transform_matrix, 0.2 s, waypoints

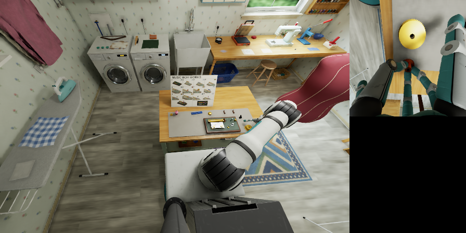R 409 -578 38, 0 0 -100, 64 -77 0, 11, tips 0 -12 146, 109 -35 133, 9 12 147, -8 12 147, -109 -35 132. Base. Camera 2 192 941, 53 -5 -84, -9 -100 1
matrix: 0.766 0.643 -0.002 0.409 0.643 -0.766 -0.003 -0.578 -0.003 0.001 -1.000 0.038; gripper: 0.011; thumb: 0.000 -0.012 0.146; index: 0.109 -0.035 0.133; middle: 0.009 0.012 0.147; ring: -0.008 0.012 0.147; little: -0.109 -0.035 0.132
base: 0.000 0.000 0.000

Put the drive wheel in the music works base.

matrix: 0.763 0.646 -0.001 0.411 0.646 -0.763 -0.004 -0.573 -0.003 0.002 -1.000 0.056; gripper: 0.000; thumb: 0.000 -0.005 0.143; index: 0.102 -0.033 0.139; middle: 0.005 0.007 0.144; ring: -0.004 0.006 0.144; little: -0.103 -0.033 0.137
